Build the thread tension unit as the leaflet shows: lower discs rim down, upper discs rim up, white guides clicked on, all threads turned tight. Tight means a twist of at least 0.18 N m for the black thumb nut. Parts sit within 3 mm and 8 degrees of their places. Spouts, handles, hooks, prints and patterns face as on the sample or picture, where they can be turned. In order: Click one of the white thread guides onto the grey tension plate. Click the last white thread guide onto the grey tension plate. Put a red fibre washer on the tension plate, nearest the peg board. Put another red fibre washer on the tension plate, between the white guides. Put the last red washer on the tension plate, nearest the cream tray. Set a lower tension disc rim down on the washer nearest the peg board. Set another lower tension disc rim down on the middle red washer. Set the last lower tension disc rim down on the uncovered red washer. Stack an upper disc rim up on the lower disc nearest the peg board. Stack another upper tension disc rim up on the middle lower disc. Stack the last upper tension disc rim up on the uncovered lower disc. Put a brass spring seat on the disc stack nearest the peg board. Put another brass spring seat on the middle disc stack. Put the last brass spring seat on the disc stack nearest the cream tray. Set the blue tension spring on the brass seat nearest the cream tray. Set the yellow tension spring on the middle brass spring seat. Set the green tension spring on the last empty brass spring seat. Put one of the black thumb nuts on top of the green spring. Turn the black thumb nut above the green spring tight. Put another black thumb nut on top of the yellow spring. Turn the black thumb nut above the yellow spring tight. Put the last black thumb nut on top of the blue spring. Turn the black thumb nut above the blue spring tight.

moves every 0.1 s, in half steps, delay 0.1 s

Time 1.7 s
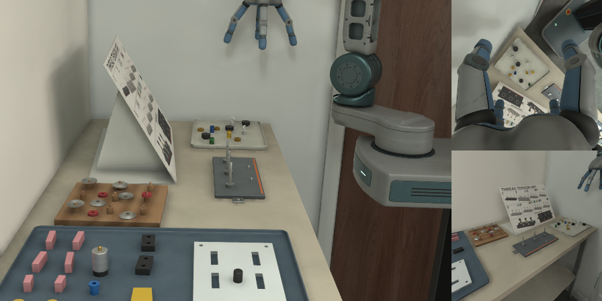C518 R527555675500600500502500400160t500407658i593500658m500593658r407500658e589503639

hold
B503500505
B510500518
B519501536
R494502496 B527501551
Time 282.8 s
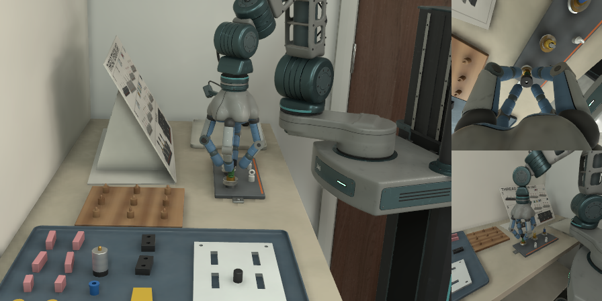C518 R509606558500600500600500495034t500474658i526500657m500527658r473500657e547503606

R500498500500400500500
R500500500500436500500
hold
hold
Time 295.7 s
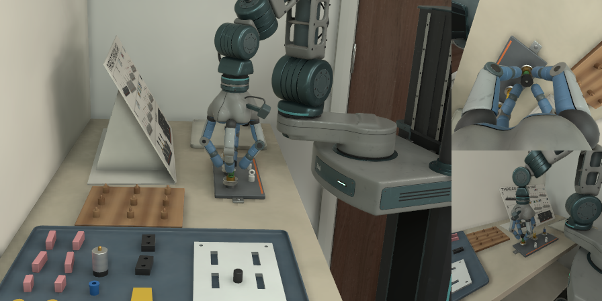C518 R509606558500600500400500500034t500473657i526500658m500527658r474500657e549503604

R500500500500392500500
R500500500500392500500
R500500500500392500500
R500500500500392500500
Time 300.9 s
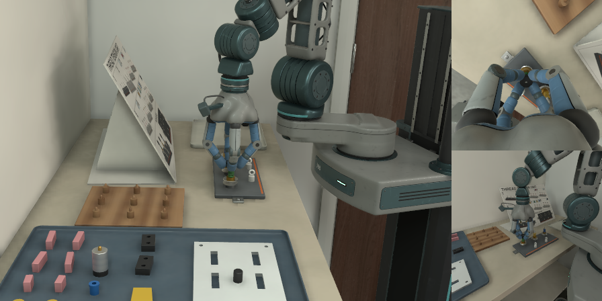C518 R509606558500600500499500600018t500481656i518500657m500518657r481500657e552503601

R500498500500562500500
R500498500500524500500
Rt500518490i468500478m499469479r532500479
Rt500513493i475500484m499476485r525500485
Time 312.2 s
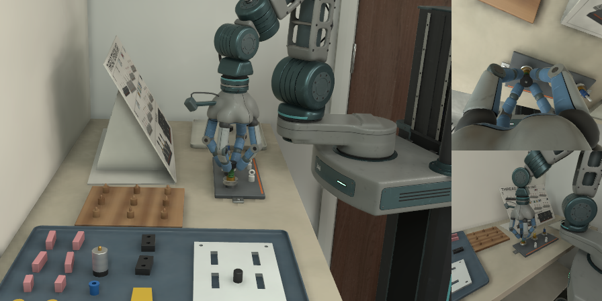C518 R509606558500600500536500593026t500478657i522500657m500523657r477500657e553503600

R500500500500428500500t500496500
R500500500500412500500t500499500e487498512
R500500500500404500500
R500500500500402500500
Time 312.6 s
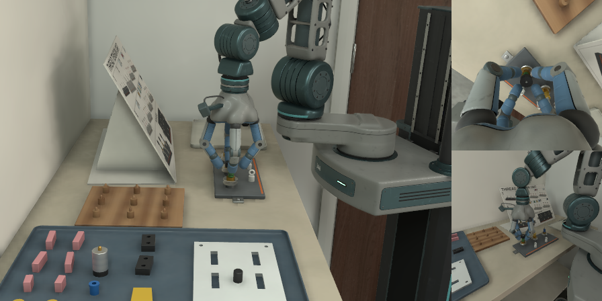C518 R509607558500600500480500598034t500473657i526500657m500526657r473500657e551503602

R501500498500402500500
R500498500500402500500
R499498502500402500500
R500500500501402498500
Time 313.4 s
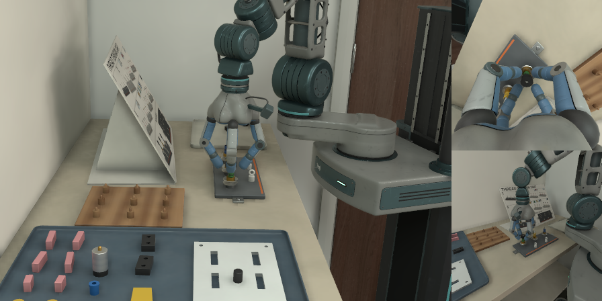C518 R509606558500600500400500492034t500473657i526500657m500527657r473500657e549503604

R501500498500402500500
R500500500500408500500
R499500502500442500500
R500500500500478500500
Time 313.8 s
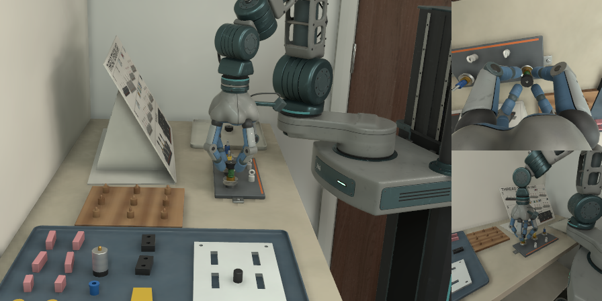C518 R509606558500600500427500431034t500473657i526500657m500527657r473500657e548503605

hold
hold
R500500500500506500500t500504500i496500500m500496500r505500500
R500500500500514500500
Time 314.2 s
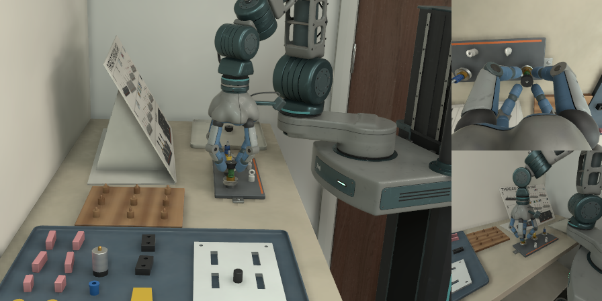C518 R509606558500600500430500428034t500474657i526500657m500526657r473500657e548503605

R500500500500532500500m500496500
R500500500500546500500t500504500i496500500m500496500r505500500
R500500500500552500500i496500500m500496500r505500500
R500500500500554500500t500504500m500496500r505500500
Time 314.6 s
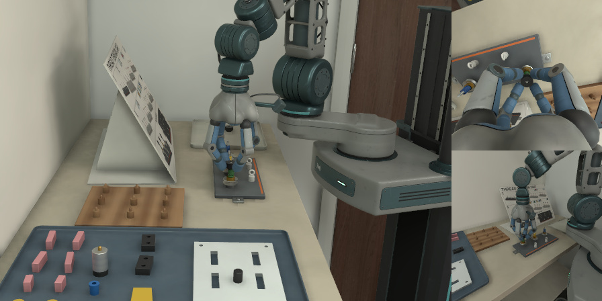C518 R509606558500600500417500445026t500478657i522500657m500522657r478500657e548503604

R500500500500554500500t500500499i499500500m500499500r502500499
R500500500500554500500t500508496i486500493m500486493r514500493
R500500500500554500500t500517490i473500484m500474484r527500483e497500503
R500500500500554500500t500522487i466500477m500466477r534500476
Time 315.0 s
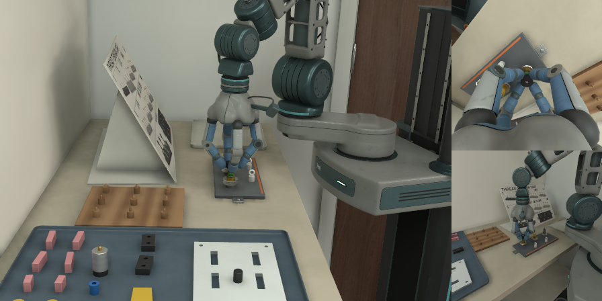C518 R509607558500600500401500486020t500480656i520500657m500519657r481500657e549503604

R499498502500554500500
R500498500500556500500m500468478
R500498500500556500500r532500478
R500498500500552500500t500520489
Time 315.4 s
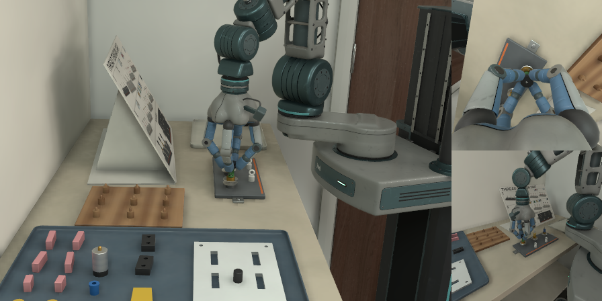C518 R509607558500600501402500521018t500482655i519500656m500518656r482500656e549503604

R500498500500540500500
R500498500500526500500
R500498500500520500500
R500498500500520500500
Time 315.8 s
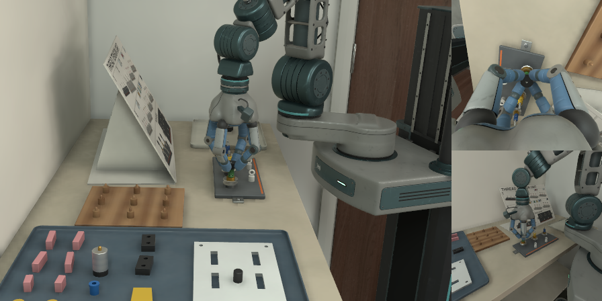C518 R509607558500600501413500550018t500482655i519500656m500518656r482500656e549503603

R500498500499520502500
R500498500499520502500
R500498500500520500500
R499498502500520500500
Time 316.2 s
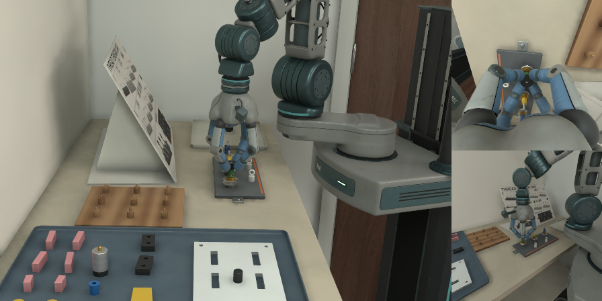C518 R509607558499600500421499561018t500482655i519500656m500518656r482500656e550503603

R499498502500520500500
R500498500500520500500
R500500500500496500500
hold
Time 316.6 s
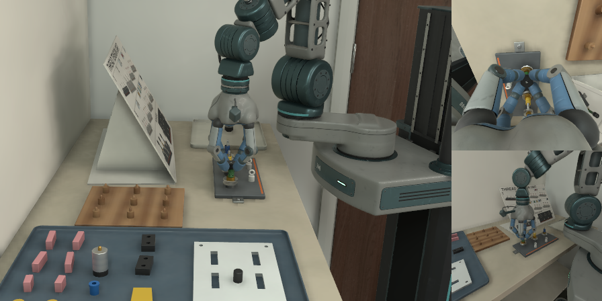C518 R509607558500600500428499570018t500482655i519500656m500518656r482500656e550503603

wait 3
R500498500t500514493i476500486m500477486r524500486
Rt500504498i493500497m500493497r507500497
R500496500t500499500i501500500m500501500r499500500
Rt500497500i503500500m500503500r497500500
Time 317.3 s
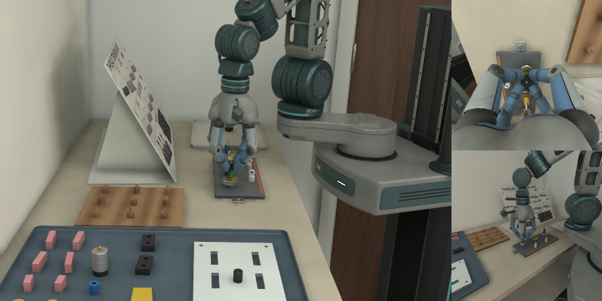C518 R509607558500600500425499566019t500481656i520500657m500519657r481500657e550503603

R500496500t500495500i505500500m500506500r494500500
R500494500t500493501i507500500m500508500r492500500
R501486503t500494501
R499478508
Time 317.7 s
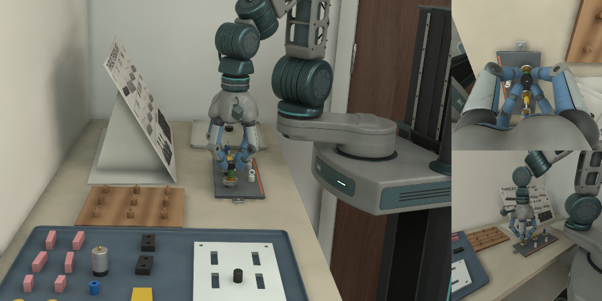C518 R509606558499600500425499566032t500475656i525500657m500526657r475500657e550503603

R500476523
R500478540
R501484562
R500490578
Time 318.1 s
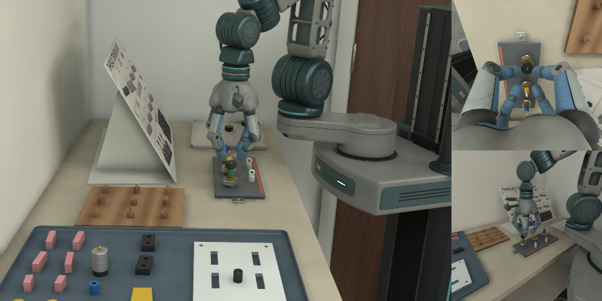C518 R509601564499600500425499566037t500472657i528500657m500528657r472500657e554503609

R498496595e532502560
R498500606e530500566
R500500613e534498561
R501500611e535498551
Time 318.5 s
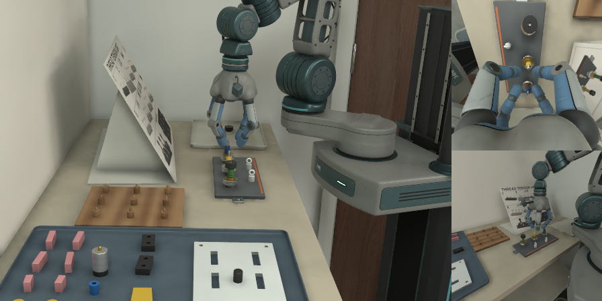C518 R509600585499600500425500566037t500472657i528500657m500528657r472500657e561504621

R500502608e536498541
R499502610e536500530
R498500612
R500500613
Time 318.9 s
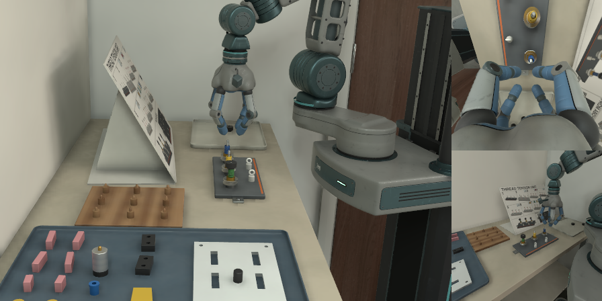C518 R509600609499600500425500566037t500472657i528500657m500528657r472500657e569503630

R501502611
R499502610500498500500
R499500610
R499500610
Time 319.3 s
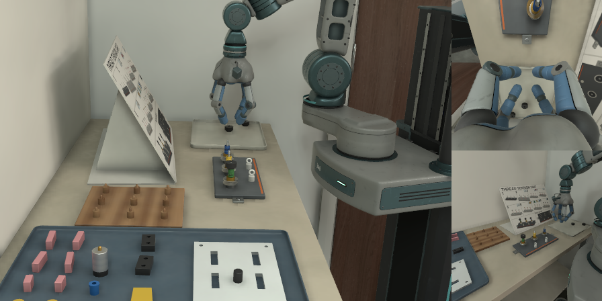C518 R509600633500600499424500565037t500472657i528500657m500528657r472500657e573503633

R499500610
R500502608
R499504597
R499506585
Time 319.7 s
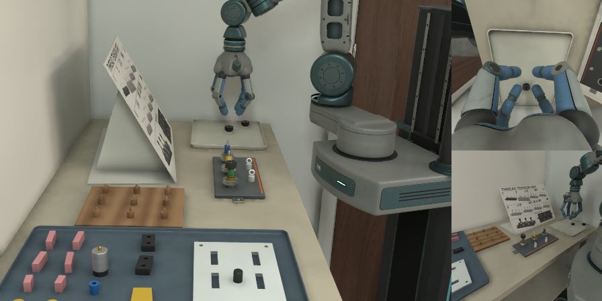C518 R509601656500600499424501565037t500472657i528500657m500528657r472500657e571503637

R499512570
R499518555
R498522535
R500522519
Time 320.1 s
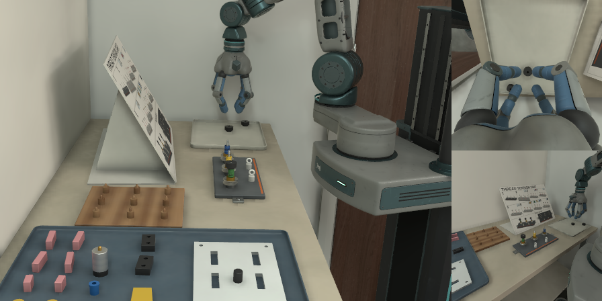C518 R509604670500600499424500565037t500472657i528500657m500528657r472500657e566504642

R500514506
hold
hold
hold
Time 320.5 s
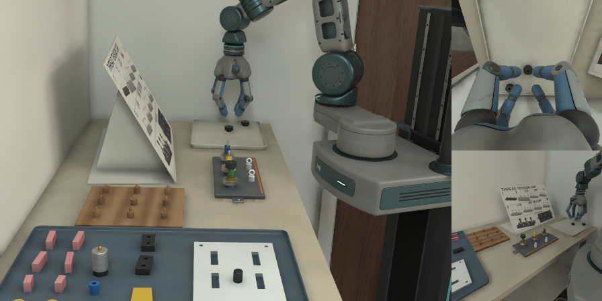C518 R508606672500600500424500565037t500472657i528500657m500528657r472500657e564505644

hold
R498512499
R496526501501500498500
R496540501
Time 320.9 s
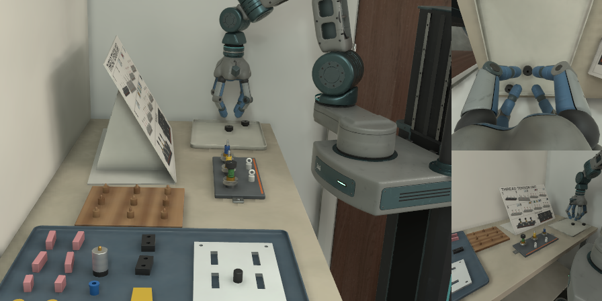C518 R508608671500600500424500565037t500472657i528500657m500528657r472500657e564505644

R498546499e479510518
R500538500
R500524500
R498516499
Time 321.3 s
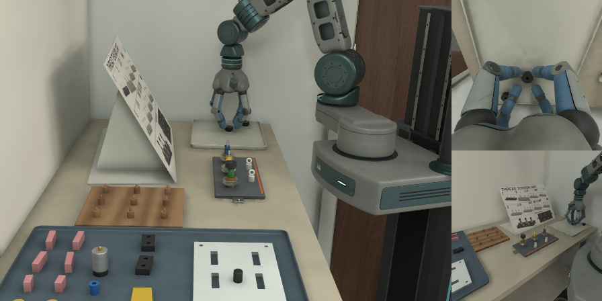C518 R508616672501600500424500565037t500472657i528500657m500528657r472500657e559506647

R500512500
hold
hold
hold
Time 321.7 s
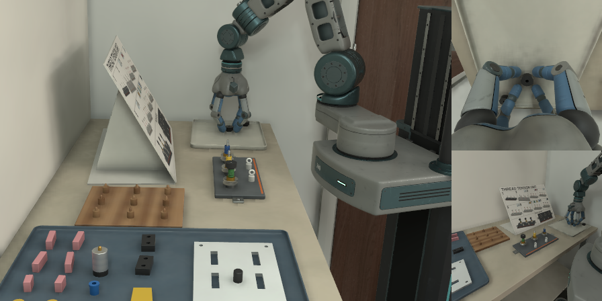C518 R508618671500600500424500565037t500472657i528500657m500528657r472500657e557507647

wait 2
Rt500503500i496500500m500496500r504500500
hold
Rt500503500r504500500
Rt500504500i496500500m500496500r504500500
Ri496500500m500496500r504500500
Rt500504500r504500500
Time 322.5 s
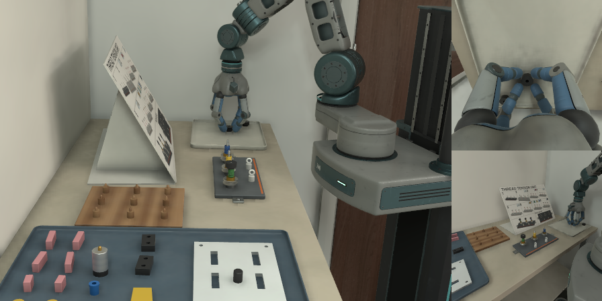C518 R508618671500600500424500565028t500477657i523500657m500524657r477500657e558507647

Rt500504500i496500500m500496500r504500500
Ri496500500m500496500r504500500
Ri496500500r502500500
Ri498500499m500498499r503500499
Rt500505498i492500496m500492496r509500496
Rt500509496i487500493m500487493r515500493
Rt500509495i486500492m500486493r515500492
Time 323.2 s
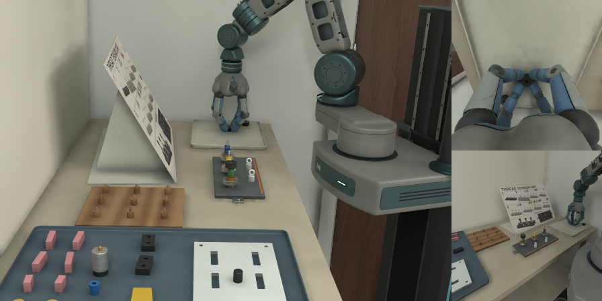C518 R508618671500600500424500565021t500480657i520500657m500520657r480500658e558507647

Ri486500493
hold
hold
R500492500
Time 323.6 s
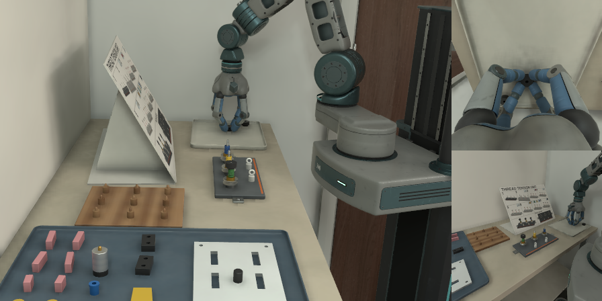C518 R508618671500600500424500565019t500481656i519500657m500519657r481500657e558507647

R499484497
R500476489500498500500
R500472477500494500500
R501472456500478500500
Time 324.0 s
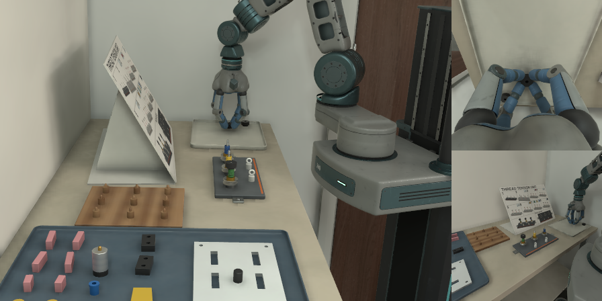C518 R508616671500600500424500565019t500481656i519500657m500519657r481500657e559506646

R501476439500458500500
R500480430500436500500
R500482430500420500500
R501484432498412499500
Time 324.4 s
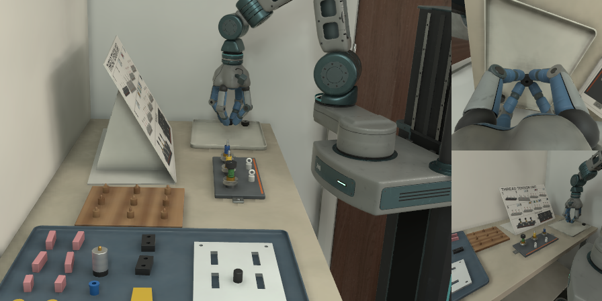C518 R508610659500600500408500540019t500481656i519500657m500519657r481500657e565504641

R501486432498410499500
R499488432500410500500
R499488432500412500500
R501488432501412498500
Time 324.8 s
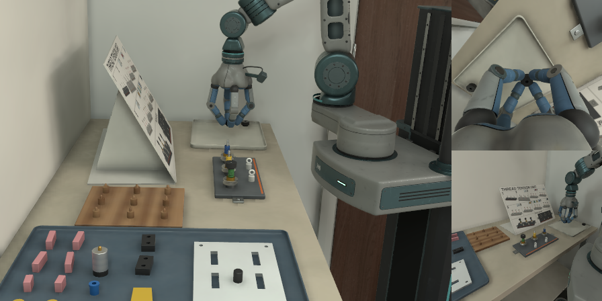C518 R508607644499600500403499475019t500481656i519500657m500519657r481500657e569503637

R501488432501410498500
R499488432498410499500
R499488432498412499500
R501488432500412500500
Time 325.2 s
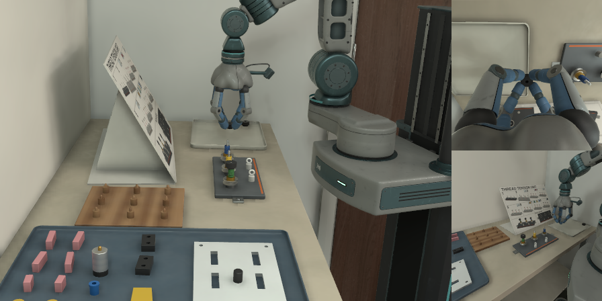C518 R508604630500600500439500421019t500481656i519500657m500519657r481500657e570503635

R501486432500410500500
R501486432498410499500
R498488434498412499500
R498488434500412500500
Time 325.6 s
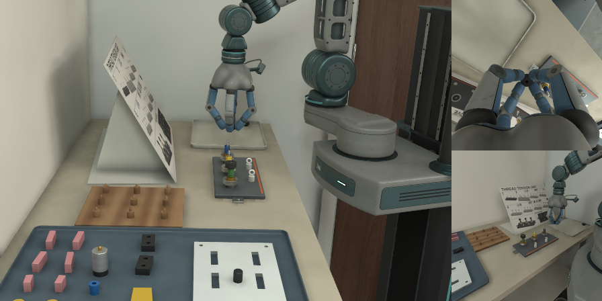C518 R508602615500600500501500400019t500481656i519500657m500519657r481500657e569503633

R501488432500412500500
R501488432498412499500
R499488432498410499500
R499488432500412500500
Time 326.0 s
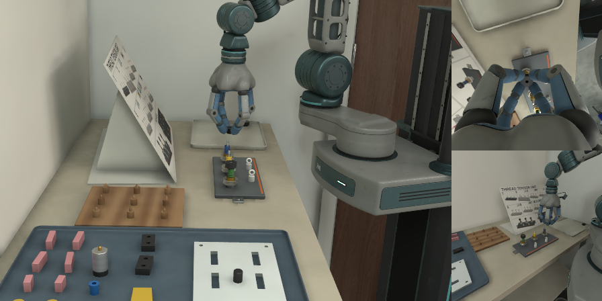C518 R508599601500600500562500421019t500481656i519500657m500519657r481500657e566503631

R500488430500416500500
R501494432500432500500
R501500437500450500500
R501508449500472500500
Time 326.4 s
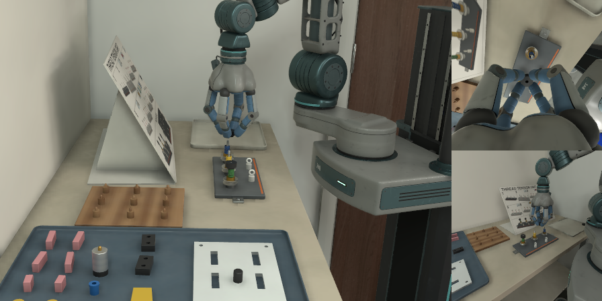C518 R508597586500600500595500470019t500481656i519500657m500519657r481500657e560503626

R499514466498488499500
R500518483497496501500t500507497
R500518494
R501510498500500500500
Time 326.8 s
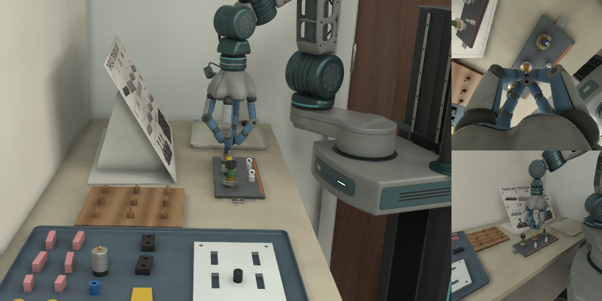C518 R508599578500600500599500484019t500481656i519500657m500519657r481500657e556503622

hold
hold
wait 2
R500502500
R497506501
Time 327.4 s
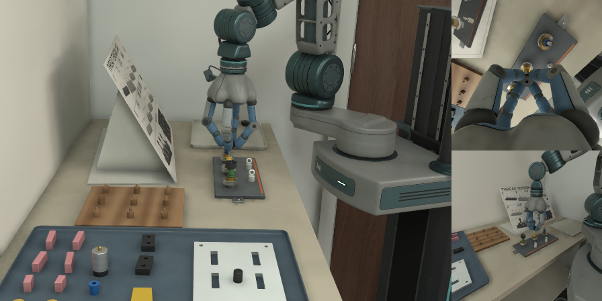C518 R508601578500600500599500484019t500481656i519500657m500519657r481500657e555503621

R497506501
R500506500
R500506500
R500508500
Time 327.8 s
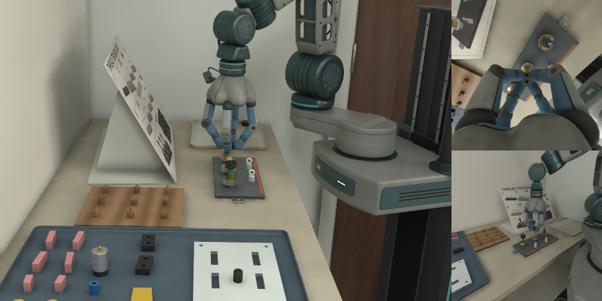C518 R508602578500600500599500484019t500481656i519500657m500519657r481500657e555503621

R500508500
R500508500
R500506500
R500506500
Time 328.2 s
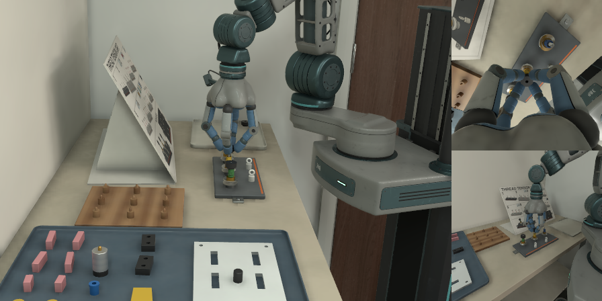C518 R508604578500600500599500484019t500481656i519500657m500519657r481500657e554503620

R500506500
R500506500
R500506500
R499506502
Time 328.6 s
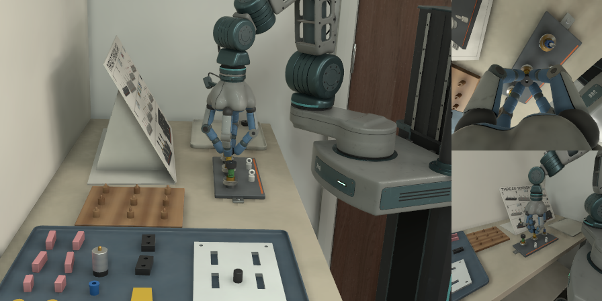C518 R508605578500600500599500484019t500481656i519500657m500519657r481500657e554503620

hold
R500500500
hold
hold
hold
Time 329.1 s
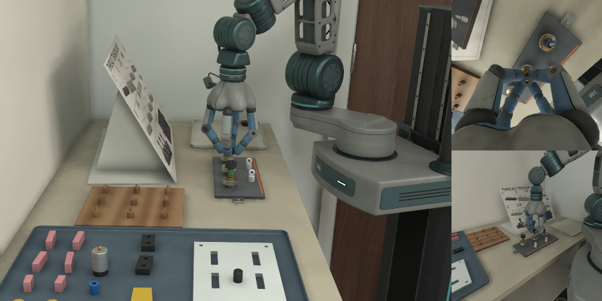C518 R508605578500600500599500484019t500481656i519500657m500519656r481500657e554503620

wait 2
R499500502500522500500t500508497i485499493m500485493r516499492
R499500502500550500500t500509496i484499492m500484492r517499491
R499502502500578500500i484499492r517499491
R499502502500600500500i484499492r517499491
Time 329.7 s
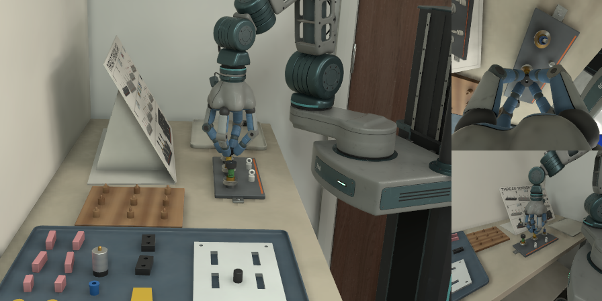C518 R508605578500600500592500460019t500481656i519500657m500519656r481500657e554503620

R500502500500610500500
R500502500500612500500
R500500500501612498500
R500502500501612498500
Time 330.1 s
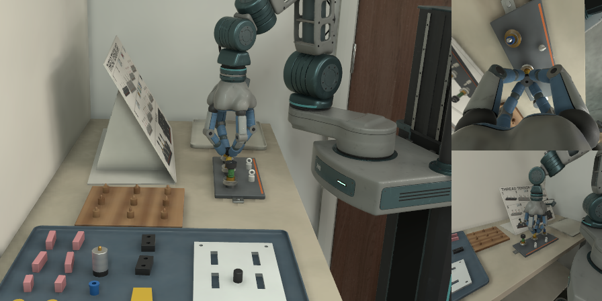C518 R508605578499600500535500406019t500481656i519500657m500519656r481500657e554503620

R500502500500612500500
R500500500500612500500
R500502500500612500500
R500502500500612500500
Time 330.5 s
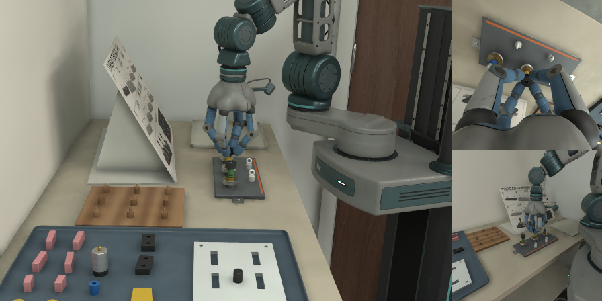C518 R508605578500600500455500411019t500481656i519500657m500519656r482500657e554503619

R500502500500612500500
R500502500500612500500
R500502500500612500500
R500502500500612500500e497502503
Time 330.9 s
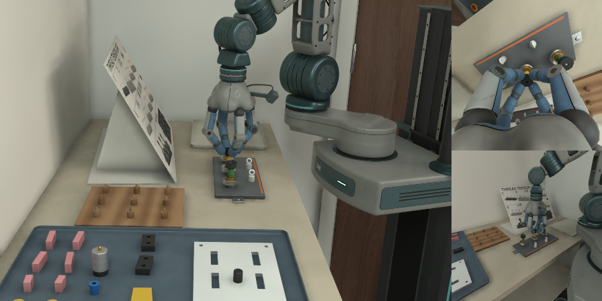C518 R508605578500600500404500473019t500481656i519500657m500519656r482500657e554503619

R500502500500612500500i484499491r517499491
R500502500497612501500i484499492r517499491
R498502499500612500500i484499491r517499491
R500502500500612500500i484499492r517499491
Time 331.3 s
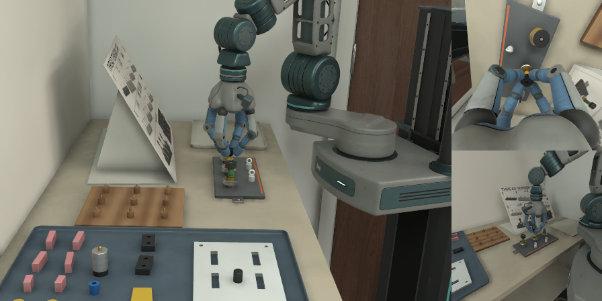C518 R508605578500600500415500552019t500481656i519500656m500519656r481500657e554503619

R500502500500612500500
R500502500499612502500i484499492r517499491
R498502499500612500500i484499492r517499491
R498502499500612500500i484499492r517499491
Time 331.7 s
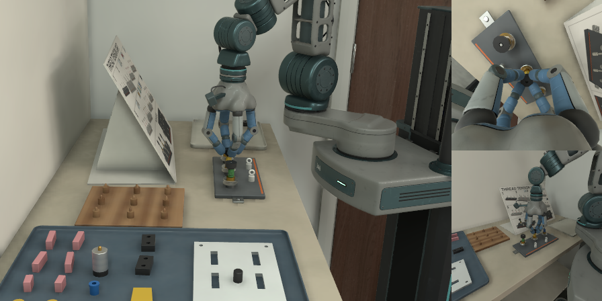C518 R508605578500600500481500598019t500481656i519500656m500519656r481500657e554503618

R500502500500612500500i484499492m500484491r517499491e497498501
R500502500499606502500i484499492r517499491
R500502500499566502500i484499492r517499491
R500502500500524500500i484499492m500484492r517499491
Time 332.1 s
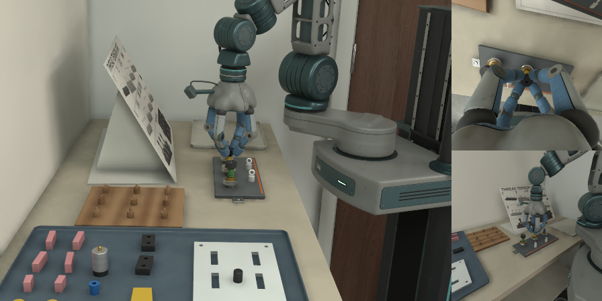C518 R508605578500600500554500584018t500481656i519500656m500519656r482500657e554503618

Ri484499492r517499491
R500502500500500500500i484498492r517499491
Ri484498492r517498491
Ri484498492r517498491
Rt500507497i488499494m500488494r513499494
R500502500500494500500t500502499i496500498m500496498r504500498
